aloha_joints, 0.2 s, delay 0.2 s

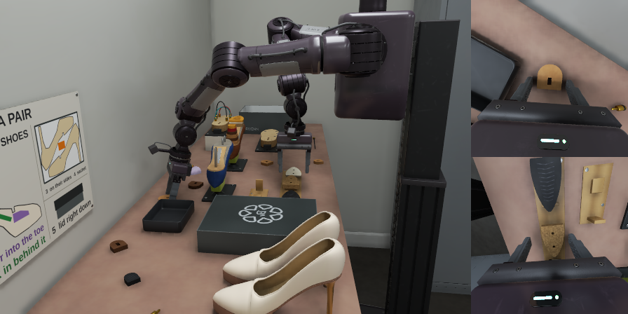R joints 101 11 -124 128 -58 -9 -79, 269 -45 78, 0 0 -100, 99 17 0, 76. L joints 87 9 -127 57 -55 1 -1, 630 150 18, 23 15 -96, 57 -82 1, 68. Torso joints 765. Base. Camera 31 1198 507, 32 -90 -29, -94 -33 -2
[1.525, 0.165, -2.216, 1.001, -0.963, 0.011, -0.022, 0.62, 1.771, 0.196, -2.156, 2.229, -1.011, -0.162, -1.384, 0.69, 0.765, 0.000, 0.000, 0.000]

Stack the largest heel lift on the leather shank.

[1.525, 0.165, -2.216, 1.000, -0.963, 0.012, -0.023, 0.38, 1.771, 0.196, -2.156, 2.229, -1.012, -0.162, -1.384, 0.69, 0.765, 0.000, 0.000, 0.000]
